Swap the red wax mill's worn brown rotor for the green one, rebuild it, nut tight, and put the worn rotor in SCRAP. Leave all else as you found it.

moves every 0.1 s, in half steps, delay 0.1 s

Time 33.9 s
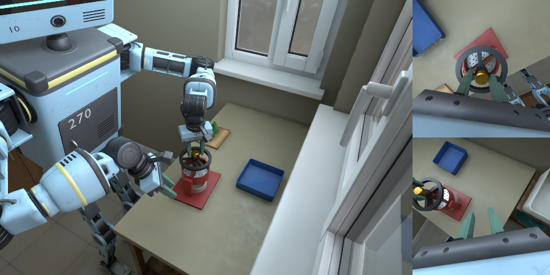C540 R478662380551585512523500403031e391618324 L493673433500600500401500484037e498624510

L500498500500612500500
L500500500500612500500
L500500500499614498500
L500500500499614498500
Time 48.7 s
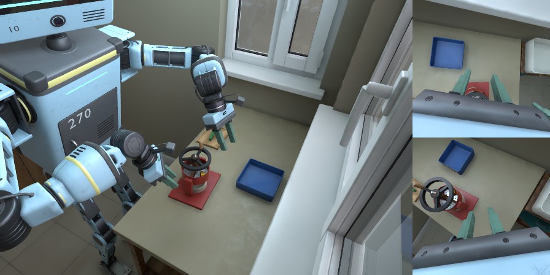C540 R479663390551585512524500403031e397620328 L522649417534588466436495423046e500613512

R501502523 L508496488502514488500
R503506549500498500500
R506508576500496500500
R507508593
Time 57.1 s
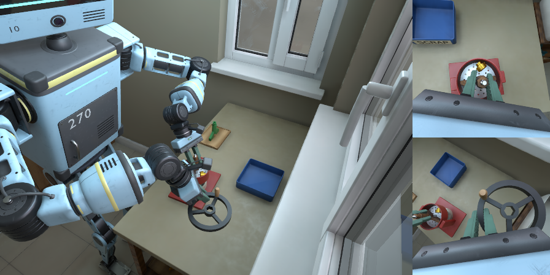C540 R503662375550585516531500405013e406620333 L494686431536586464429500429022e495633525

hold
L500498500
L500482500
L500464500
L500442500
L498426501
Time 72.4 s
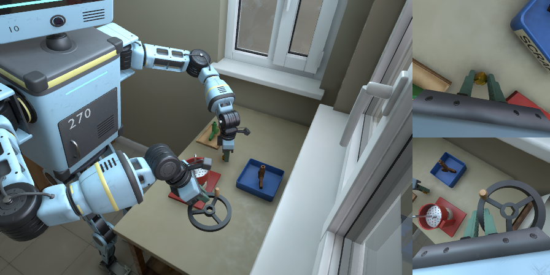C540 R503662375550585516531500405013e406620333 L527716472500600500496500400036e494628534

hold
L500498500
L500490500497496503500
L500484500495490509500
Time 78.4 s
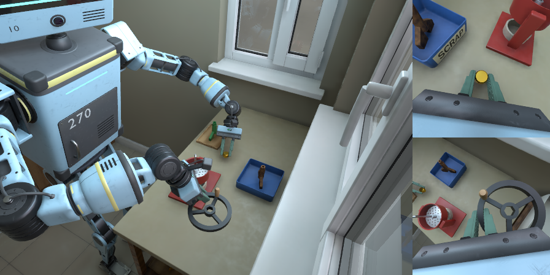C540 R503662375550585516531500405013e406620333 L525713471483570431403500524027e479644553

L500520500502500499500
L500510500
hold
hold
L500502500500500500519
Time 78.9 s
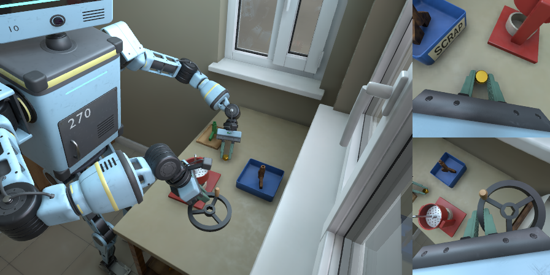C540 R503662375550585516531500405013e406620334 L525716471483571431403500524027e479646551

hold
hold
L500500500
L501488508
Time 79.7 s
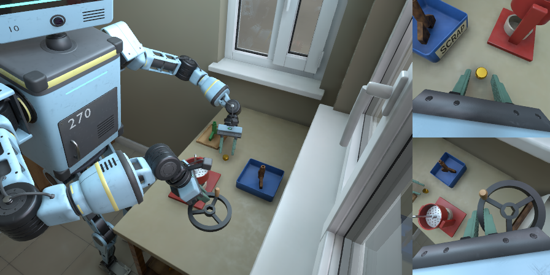C540 R503662375550585516531500405013e406620333 L527711475483571432403500524046e478643555

L503458523506492504500
L501462517509486507500
L499462518515478509500
L495464519517474510500
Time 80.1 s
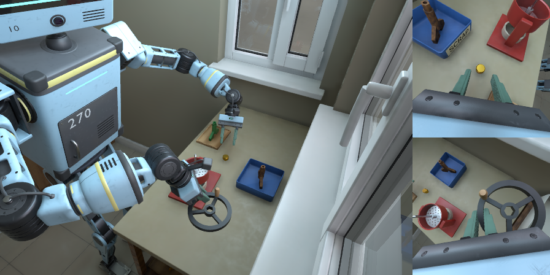C540 R503662375550585516531500405013e406620334 L528702481485573433402497518046e477636561

L493468520517472510500
L490478522515470511500
L490482522515470509500
L490484522514470507500
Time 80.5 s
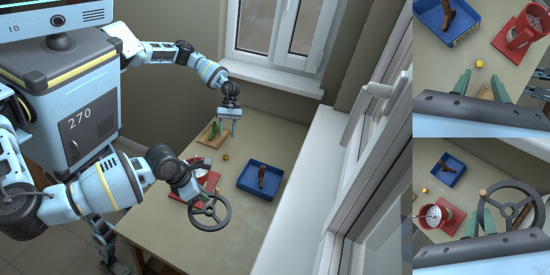C540 R503662375550585516531500405013e406620334 L526695485493581441401488497046e475628567

L490488522514468507500
L487490521514468507500
L487492521514468507500
L487494521513468505500
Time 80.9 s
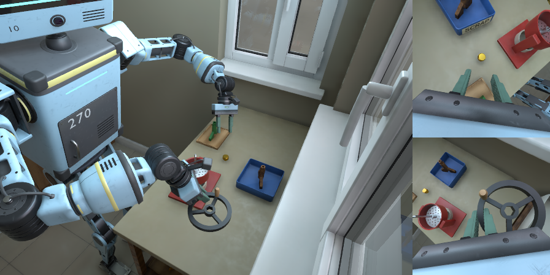C540 R503662375550585516531500405013e406620334 L524692490501586450405485472046e472623571

L487496521511468504500
L487496521511468504500
L485496522511468504500
L485496522510466502500
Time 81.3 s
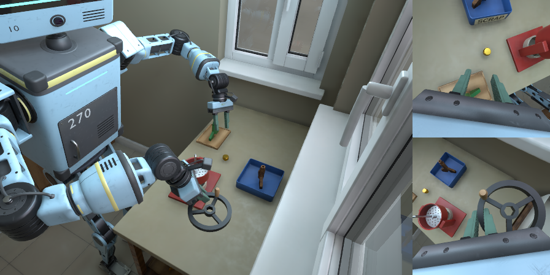C540 R503662375550585516531500405013e406620333 L521691494509591459415486449046e469619574

L485498522509466501500
L485498522509466501500
L485498522508466499500
L487496521506466498500
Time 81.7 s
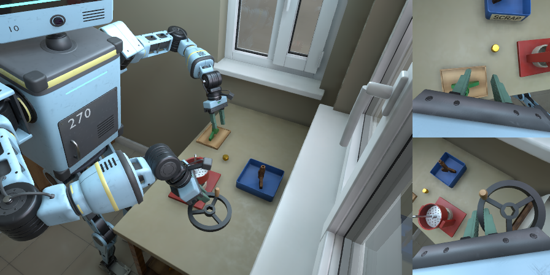C540 R503662375550585516531500405013e406620334 L518691498517593468428489431046e466616577

L487496521506466498500
L485496522506466498500
L485498522505464496500
L486498523504466494500
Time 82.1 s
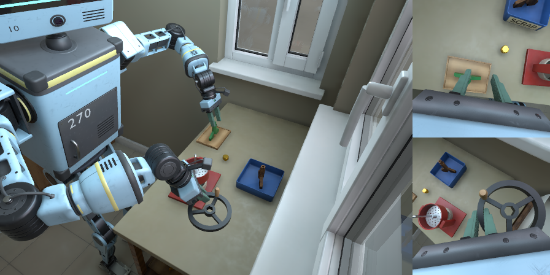C540 R503662375550585516531500405013e406620334 L515690504527594479451495413046e464614579

L485496522502466495500
L485496522502466495500
L487496521501466493500
L487496521501466491500
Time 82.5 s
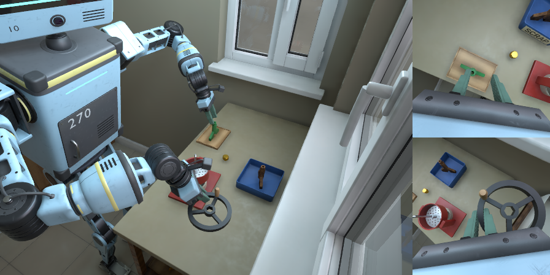C540 R503662375550585516531500405013e406620334 L512689508535593489474498403046e462612580

L485496522501468491500
L488496518501472491500
L491498515501478493500
L495498509500486496500
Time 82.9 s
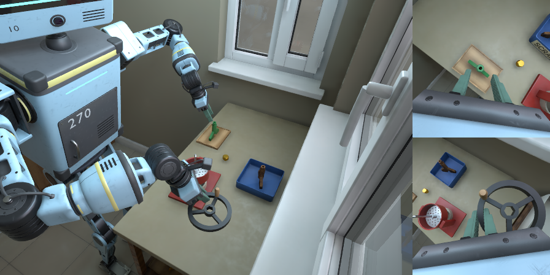C540 R503662375550585516531500405013e406620334 L509688513543590499497500400046e461610581

L497500503
hold
hold
hold
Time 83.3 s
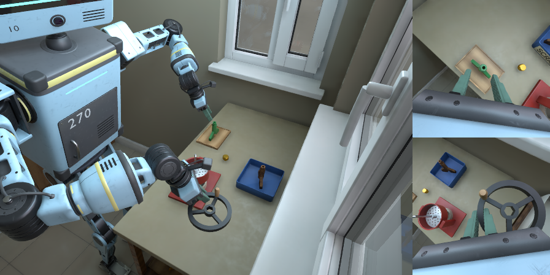C540 R503662375550585516531500405013e406620333 L509688514545590502504500400046e460610581

L511524495
L521550493
L529568496
L530570498
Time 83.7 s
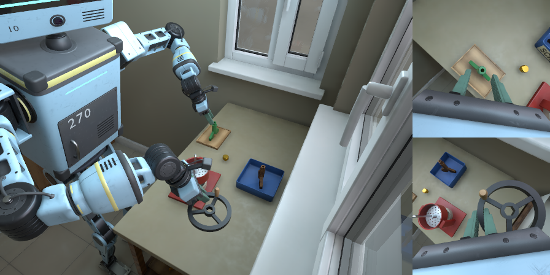C540 R503662375550585516531500405013e406620333 L512695513544590501504500400046e463614580

L523556499
L517538499e514516487
L509518501
L504504500500500500500
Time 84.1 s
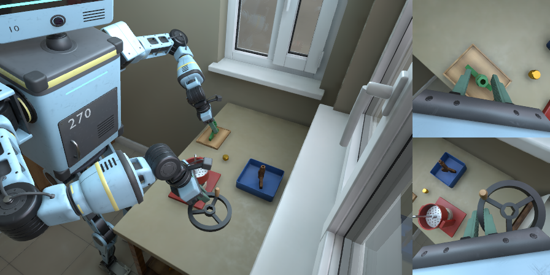C540 R503662375550585516531500405013e406620333 L516706513544590502504500400046e466621576

hold
hold
L498500501500500500460
L500500500500500500460
L500500500500500500460
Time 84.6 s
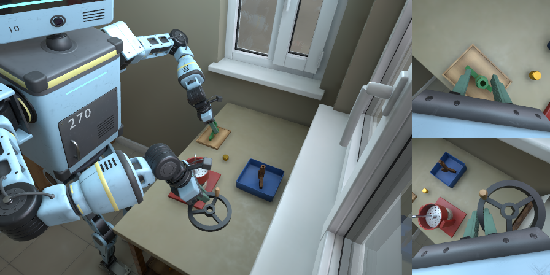C540 R503662375550585516531500405013e406620333 L516706513544590502504500400045e467621576

L500500500500500500469
hold
hold
L500496500
L500482500
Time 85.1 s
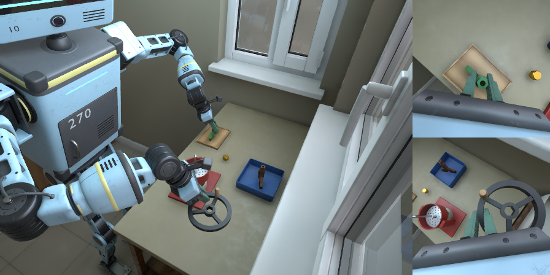C540 R503662375550585516531500405013e406620333 L516706513544590502504500400022e467621576

L499464498
L499444498
L498432496500502500500
L495436478501508502500
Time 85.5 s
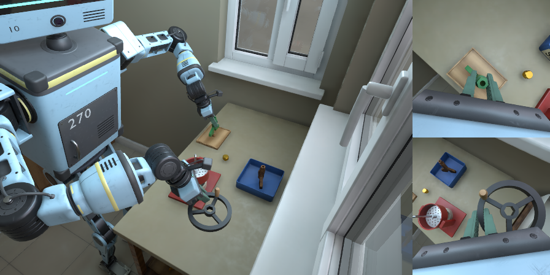C540 R503662375550585516531500405013e406620333 L516697513544590501503500400022e465618577

L487448455502514504500
L481458430502522504500
L477464412500528504500
L473466403500532504500
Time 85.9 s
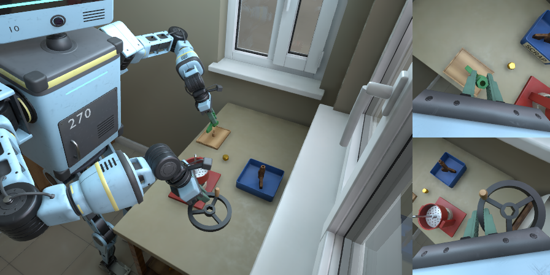C540 R503662375550585516531500405013e406620333 L513686502542591497490501400022e467617576

L473466403500532504500
L473466403501532502500
L473466403501532502500e549524437
L473466403499532503500
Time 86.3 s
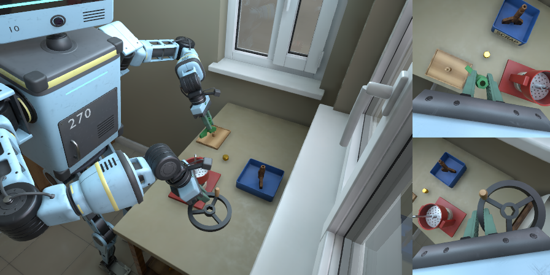C540 R503662375550585516531500405013e406620333 L507678481538592487467501406022e476625566

L473464403498534501500
L473466403497534499500
L475464402497532499500
L473464403497532499500
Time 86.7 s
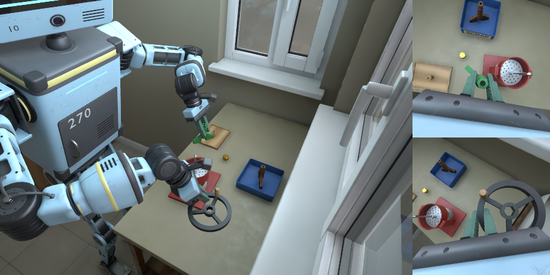C540 R503662375550585516531500405013e406620334 L502671460533592478445500417022e486629551

L472466403497532497500e534502418
L473468407497530497500e531496419
L476468414497528497500
L482474434497522497500
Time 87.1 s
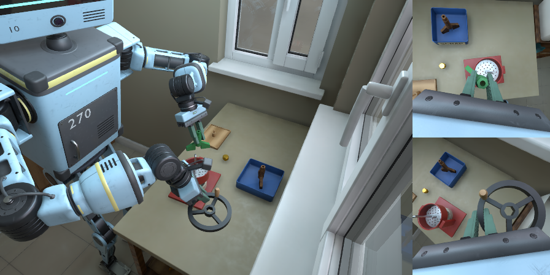C540 R503662375550585516531500405013e406620333 L496664439529591469427499431022e494630533

L487482454498516496500
L492492477
L499496492
hold
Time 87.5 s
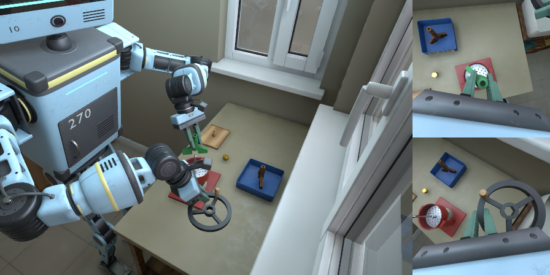C540 R503662375550585516531500405013e406620333 L494660431527590465421500439022e496629523

hold
L501516502500502500500
L502532504
L501534502
L501526502
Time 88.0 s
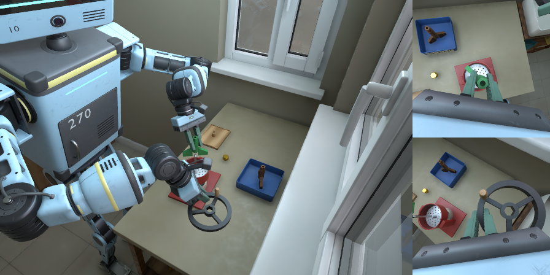C540 R503662375550585516531500405013e406620333 L494664431527590465420500440022e496631524

L500522500
L500520500
L498514501
hold
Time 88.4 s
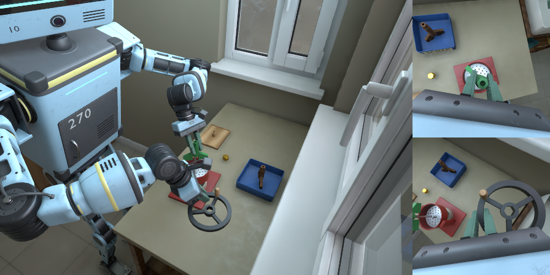C540 R503662375550585516531500405013e406620333 L494669431527590465420500440022e495634525

hold
L500514500
L500530500
L501546502
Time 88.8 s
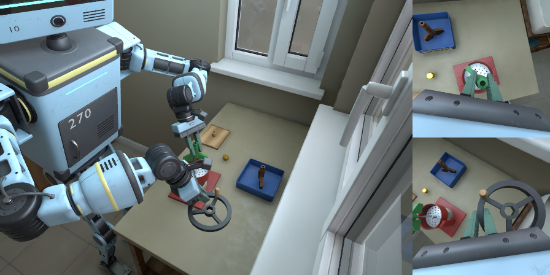C540 R503662375550585516531500405013e406620333 L494670431527590465420500439022e494634525

L501550502
L501544502
L501530502
L501516502
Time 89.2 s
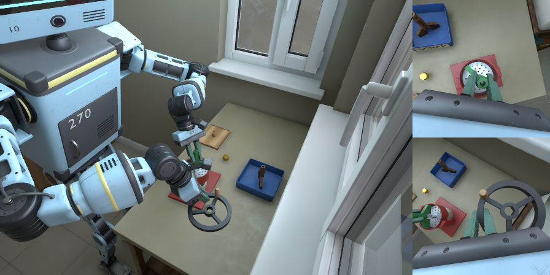C540 R503662375550585516531500405013e406620333 L494680431527590465420500440022e492639526

hold
hold
hold
L501504502
L500508500
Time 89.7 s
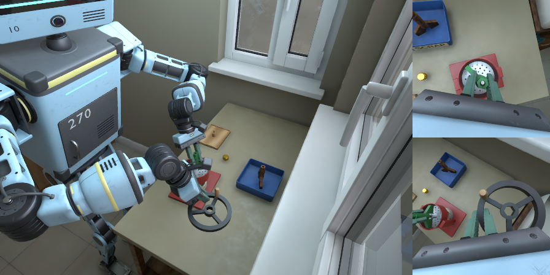C540 R503662375550585516531500405013e406620333 L494682431527590465420500440022e492640526

L500516500
L500520500
L500518500
L500514500
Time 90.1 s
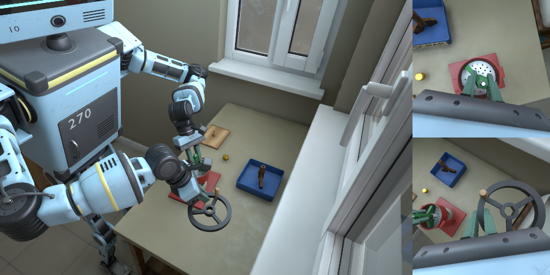C540 R503662375550585516531500405013e406620333 L494685431527590465420500439022e491641526

L500508500
hold
hold
L501506502500500500524
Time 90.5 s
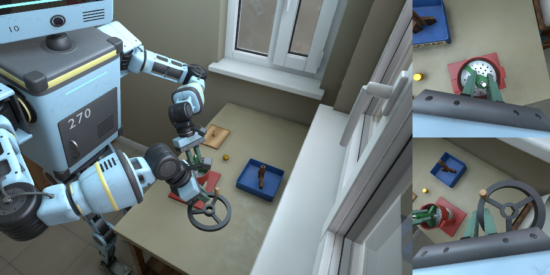C540 R503662375550585516531500405013e406620333 L494686431527590465420500439022e491642527

hold
L500502500
hold
L495486504e503486503
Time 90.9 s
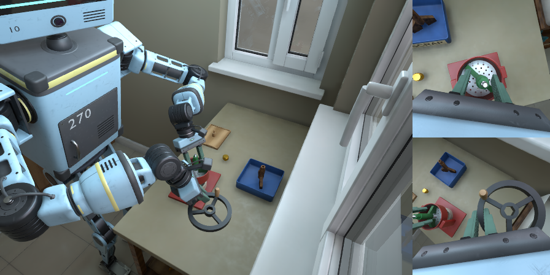C540 R503662375550585516531500405013e406620333 L494687431527590465420500439046e491642527

L490466513
L485444520
L477434527
R497500514 L485436530501498502500
